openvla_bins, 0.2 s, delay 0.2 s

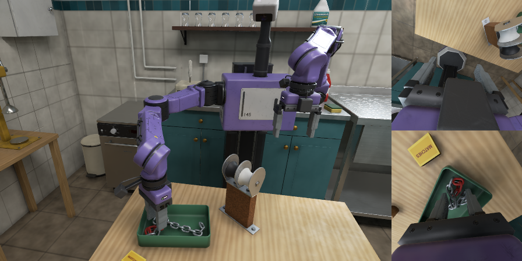R -112 255 663, -1 92 39, -65 -30 69, 42. L 294 6 699, -1 92 39, -100 0 -2, 94. Camera 546, 1 -92 -39

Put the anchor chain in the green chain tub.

128 98 115 128 128 128 115 128 128 128 128 128 128 255
